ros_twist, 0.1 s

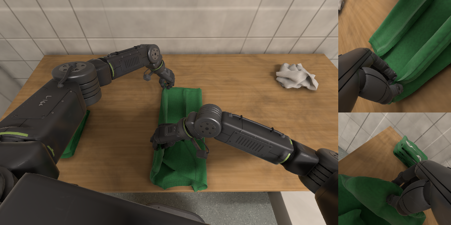R 328 97 896, -4 19 -98, -20 96 20, 0, tips 15 39 102, 20 51 106, 3 49 105, -10 44 103, -23 46 92. L 643 170 842, 8 24 -97, -22 95 22, 0, tips 13 -37 102, 14 -50 105, 4 -49 105, -11 -44 103, -23 -45 92. Base. Head 14 55. Camera 124 18 1410, 55 14 -82, 24 -97 0

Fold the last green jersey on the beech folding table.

right_twist: {linear: {x: 0.018, y: -0.075, z: -0.046}, angular: {x: 0.04, y: 0.04, z: -0.07}}
right_gripper: {position: 0.000}
right_thumb: {thumb_x: 0.000, thumb_y: 0.000, thumb_z: 0.000}
right_index: {index_x: 0.000, index_y: 0.000, index_z: 0.000}
right_middle: {middle_x: 0.000, middle_y: 0.000, middle_z: 0.000}
right_ring: {ring_x: 0.000, ring_y: 0.000, ring_z: 0.000}
right_little: {little_x: 0.000, little_y: 0.000, little_z: 0.000}
left_twist: {linear: {x: 0.003, y: -0.019, z: -0.010}, angular: {x: 0.08, y: 0.03, z: 0.00}}
left_gripper: {position: 0.000}
left_thumb: {thumb_x: 0.000, thumb_y: 0.000, thumb_z: 0.000}
left_index: {index_x: 0.000, index_y: 0.000, index_z: 0.000}
left_middle: {middle_x: 0.000, middle_y: 0.000, middle_z: 0.000}
left_ring: {ring_x: 0.000, ring_y: 0.000, ring_z: 0.000}
left_little: {little_x: 0.000, little_y: 0.000, little_z: 0.000}
cmd_vel: {linear: {x: 0.000, y: 0.000}, angular: {z: 0.00}}
head: {pan: 0.00, tilt: 0.00}
